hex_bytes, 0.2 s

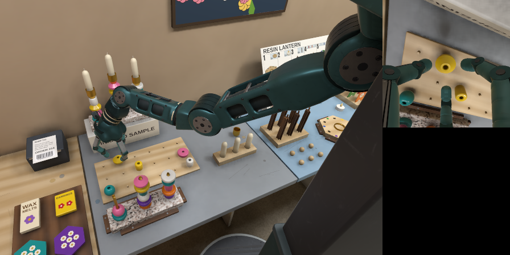R -246 667 581, 1 100 0, 96 -1 28, 52, tips 0 -34 152, 30 17 152, -30 17 152. Base. Camera 730, 2 68 73, 100 -3 0

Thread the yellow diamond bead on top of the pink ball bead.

7FF7F28B2800800800A62800800800800800800800800800800800800
